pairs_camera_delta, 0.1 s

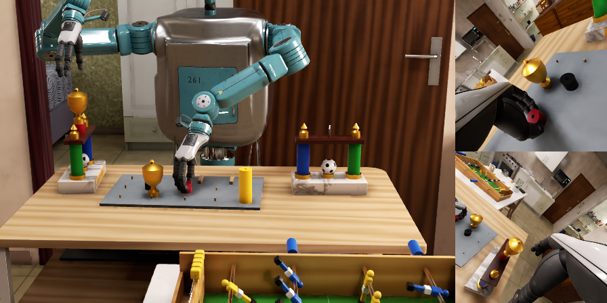R -449 -239 1939, 1 96 27, -18 27 -94, 96, tips 15 -12 123, 21 106 124, 4 106 125. L -113 88 1826, 1 96 27, 38 -26 89, 24, tips 15 -27 125, 24 -67 126, 6 -66 125. Base. Camera 617, -1 -96 -27

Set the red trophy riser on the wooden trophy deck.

L: position x=+0 y=+0 z=+0 grip=-15 thumb thumb_x=+0 thumb_y=-4 thumb_z=-1 index index_x=-1 index_y=+2 index_z=+0 middle middle_x=+0 middle_y=+1 middle_z=+0
